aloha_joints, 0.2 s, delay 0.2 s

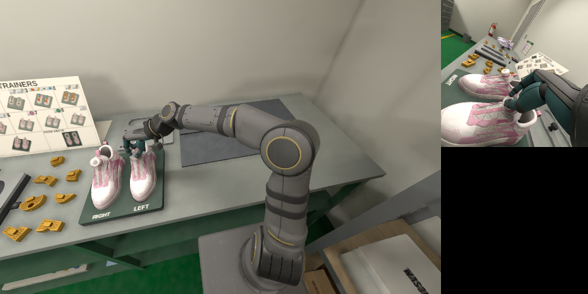R joints 24 25 65 98 31 34 -53, 418 355 966, -11 37 -92, 40 87 30, 3, tips 13 28 104, 13 49 106, 5 37 62. Torso joints 417. Base. Head -12 48. Camera 17 143 1387, 66 -14 -74, -21 -98 0
[0.425, 0.445, 1.139, 1.706, 0.541, 0.591, -0.921, 0.03, 0.013, 0.028, 0.104, 0.013, 0.049, 0.106, 0.005, 0.037, 0.062, 0.417, 0.000, 0.000, 0.000, -0.209, 0.837]

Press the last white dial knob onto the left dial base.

[0.399, 0.484, 1.117, 1.705, 0.523, 0.566, -0.936, 0.01, 0.013, 0.030, 0.105, 0.013, 0.049, 0.105, 0.005, 0.037, 0.062, 0.416, 0.000, 0.000, 0.000, -0.210, 0.837]
